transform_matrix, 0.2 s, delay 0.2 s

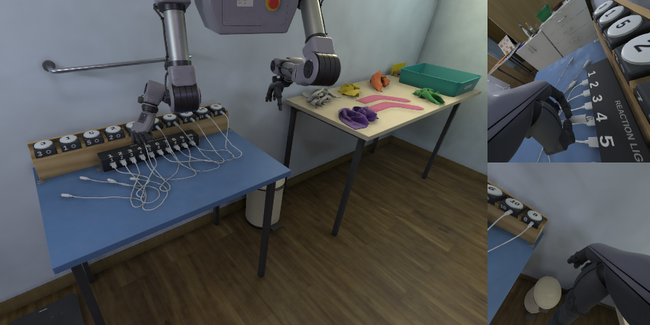R 190 -251 205, 0 0 -100, 100 0 0, 96, tips 15 -12 123, 26 105 124, 5 106 125, -16 106 122, -40 102 103. L 173 355 101, 3 -10 -99, 62 -78 10, 0, tips 14 -39 108, 21 -53 108, 5 -44 63, -12 -42 56, -27 -39 52. Base. Camera -948 399 695, 77 -34 -54, -38 -92 4
right matrix: -0.001 1.000 0.001 0.190 1.000 0.001 -0.001 -0.251 -0.001 0.001 -1.000 0.205; gripper: 0.096; thumb: 0.015 -0.012 0.123; index: 0.026 0.105 0.124; middle: 0.005 0.106 0.125; ring: -0.016 0.106 0.122; little: -0.040 0.102 0.103
left matrix: 0.783 0.621 0.030 0.173 0.621 -0.777 -0.104 0.355 -0.041 0.100 -0.994 0.101; gripper: 0.000; thumb: 0.014 -0.039 0.108; index: 0.021 -0.053 0.108; middle: 0.005 -0.044 0.063; ring: -0.012 -0.042 0.056; little: -0.027 -0.039 0.052
base: 0.000 0.000 0.000

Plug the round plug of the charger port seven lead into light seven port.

right matrix: -0.001 1.000 0.000 0.190 1.000 0.001 0.000 -0.250 0.000 0.000 -1.000 0.205
left matrix: 0.749 0.662 0.026 0.227 0.661 -0.743 -0.103 0.355 -0.048 0.094 -0.994 0.102; thumb: 0.017 -0.046 0.104; index: 0.020 -0.046 0.104; little: -0.027 -0.040 0.051
